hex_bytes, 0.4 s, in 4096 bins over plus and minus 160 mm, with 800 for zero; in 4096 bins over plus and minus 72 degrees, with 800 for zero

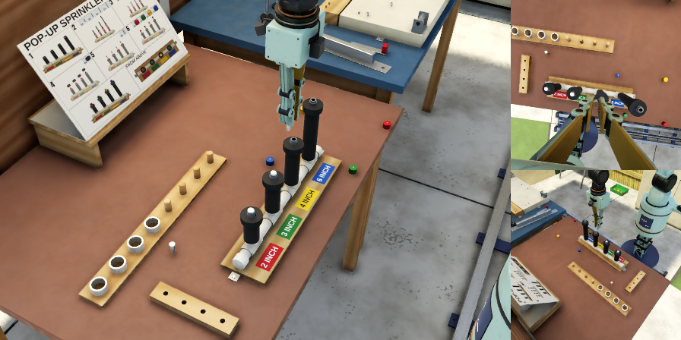R 80 822 1047, -2 100 0, 47 1 89, 13. Camera 1109, 0 69 72, 100 0 0

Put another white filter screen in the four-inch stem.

7B08D6851800800800EF2
